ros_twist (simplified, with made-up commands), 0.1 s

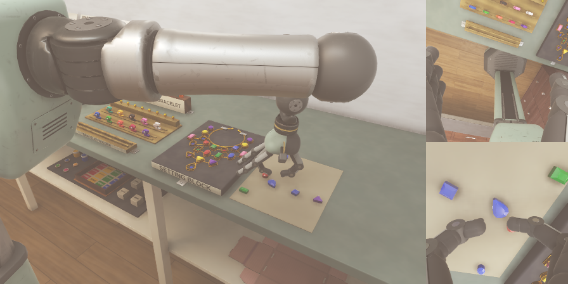R 414 -478 38, -1 8 -100, -22 97 8, 23, tips 0 -22 129, 23 101 130, 0 19 131, -23 103 129. L 541 142 495, 0 0 -100, 0 -100 0, 126, tips 0 76 145, 23 -74 147, 0 -74 147, -23 -74 147. Base. Camera -313 -558 589, 80 29 -53, 33 -94 -1

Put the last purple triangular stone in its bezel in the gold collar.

right_twist: {linear: {x: -0.048, y: -0.212, z: -0.022}, angular: {x: -0.02, y: -0.03, z: 0.44}}
right_gripper: {position: 0.022}
right_thumb: {thumb_x: 0.000, thumb_y: 0.000, thumb_z: 0.000}
right_index: {index_x: 0.000, index_y: 0.000, index_z: 0.000}
right_middle: {middle_x: 0.000, middle_y: 0.000, middle_z: 0.000}
right_ring: {ring_x: 0.000, ring_y: 0.000, ring_z: 0.000}
left_twist: {linear: {x: 0.000, y: 0.000, z: 0.000}, angular: {x: 0.00, y: 0.00, z: 0.00}}
left_gripper: {position: 0.126}
left_thumb: {thumb_x: 0.000, thumb_y: 0.000, thumb_z: 0.000}
left_index: {index_x: 0.000, index_y: 0.000, index_z: 0.000}
left_middle: {middle_x: 0.000, middle_y: 0.000, middle_z: 0.000}
left_ring: {ring_x: 0.000, ring_y: 0.000, ring_z: 0.000}
cmd_vel: {linear: {x: 0.000, y: 0.000}, angular: {z: 0.00}}
